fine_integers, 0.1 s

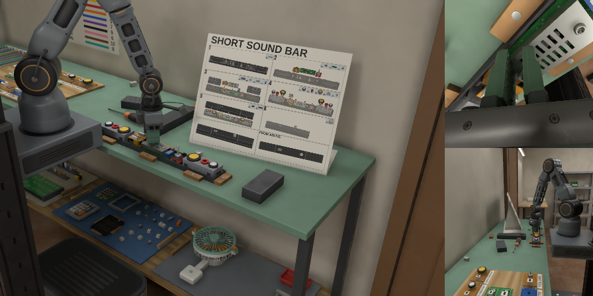R 289 -213 43, 0 0 -100, -61 -79 0, 12. Base. Camera -634 -1152 695, 72 52 -46, 60 -80 4
28876,-21289,4252,29712,-10176,13,1177,0,0,0

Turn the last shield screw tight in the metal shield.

28968,-20621,4242,31249,-3148,14,1177,13,-1,4
